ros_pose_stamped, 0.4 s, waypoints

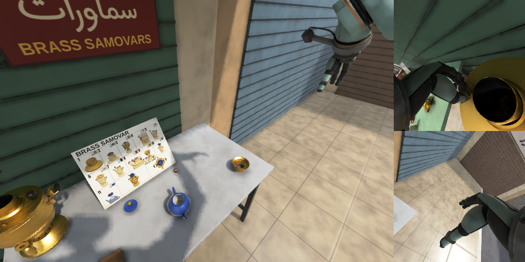R 519 -439 577, 0 -1 -100, 50 -87 1, 81, tips 13 -10 103, 18 89 104, 3 90 105. L 408 639 244, 1 0 -100, -12 -99 0, 29, tips 12 -19 105, 20 -60 105, 5 -60 105. Base. Camera 110 -8 742, 80 -9 -60, -10 -99 1
right_pose: {position: {x: 0.5192, y: -0.4385, z: 0.5774}, orientation: {x: 0.966, y: 0.259, z: 0.001, w: 0.003}}
right_gripper: {position: 0.0806}
right_thumb: {thumb_x: 0.0126, thumb_y: -0.0104, thumb_z: 0.1033}
right_index: {index_x: 0.0178, index_y: 0.0890, index_z: 0.1043}
right_middle: {middle_x: 0.0034, middle_y: 0.0896, middle_z: 0.1053}
left_pose: {position: {x: 0.4081, y: 0.6389, z: 0.2444}, orientation: {x: 0.998, y: -0.059, z: 0.004, w: 0.002}}
left_gripper: {position: 0.0285}
left_thumb: {thumb_x: 0.0125, thumb_y: -0.0186, thumb_z: 0.1048}
left_index: {index_x: 0.0197, index_y: -0.0596, index_z: 0.1054}
left_middle: {middle_x: 0.0054, middle_y: -0.0598, middle_z: 0.1053}
base: {forward: 0.0000, left: 0.0000, turn_left: 0.000}

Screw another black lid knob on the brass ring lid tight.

right_pose: {position: {x: 0.5201, y: -0.4389, z: 0.5770}, orientation: {x: 0.966, y: 0.259, z: 0.001, w: 0.002}}
right_thumb: {thumb_x: 0.0126, thumb_y: -0.0103, thumb_z: 0.1033}
left_pose: {position: {x: 0.4093, y: 0.6376, z: 0.2448}, orientation: {x: 0.973, y: 0.230, z: 0.000, w: 0.000}}
left_gripper: {position: 0.0287}
left_thumb: {thumb_x: 0.0126, thumb_y: -0.0185, thumb_z: 0.1048}
left_middle: {middle_x: 0.0054, middle_y: -0.0602, middle_z: 0.1055}
